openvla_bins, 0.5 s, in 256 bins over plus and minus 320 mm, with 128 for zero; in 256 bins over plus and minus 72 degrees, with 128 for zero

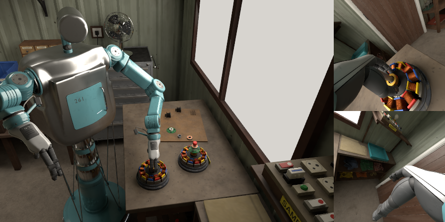R -356 158 710, -2 84 54, 79 35 -51, 96, tips 15 -12 123, 21 106 124, 4 106 125. L -71 275 1200, -3 84 55, -19 -54 82, 38, tips 14 -21 124, 23 -74 125, 6 -73 125. Base. Camera 960, 2 -84 -54

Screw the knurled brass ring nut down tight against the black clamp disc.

128 128 128 128 128 128 255 128 128 128 128 128 128 128 128 128 128 128 128 130 36 69 100 128 128 128 128 128 128 128 128 128 128 128 128
